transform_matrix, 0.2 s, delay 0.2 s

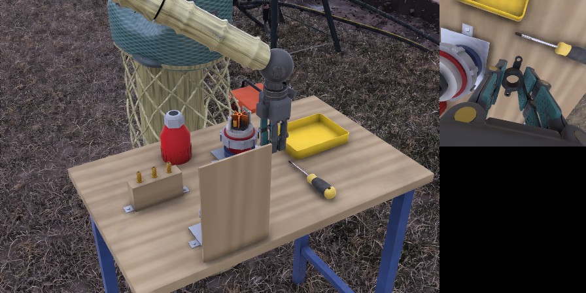R 737 -140 103, -1 0 -100, 100 -8 -1, 31. Base. Camera 1724 -943 913, -71 45 -54, 55 84 -2
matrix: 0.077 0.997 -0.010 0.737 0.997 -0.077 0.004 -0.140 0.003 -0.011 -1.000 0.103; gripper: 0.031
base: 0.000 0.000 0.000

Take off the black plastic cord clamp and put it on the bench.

matrix: 0.078 0.997 0.000 0.746 0.997 -0.078 0.006 -0.139 0.006 -0.001 -1.000 0.028; gripper: 0.027
